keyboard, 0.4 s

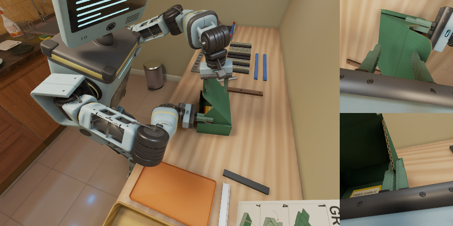R 147 573 461, 98 4 -20, -20 1 -98, 2. L 162 440 504, 16 99 -3, -96 16 20, 58. Base. Camera 677, -5 75 66, 100 7 0

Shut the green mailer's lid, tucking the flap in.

R> x2 L> a11 f9 s1
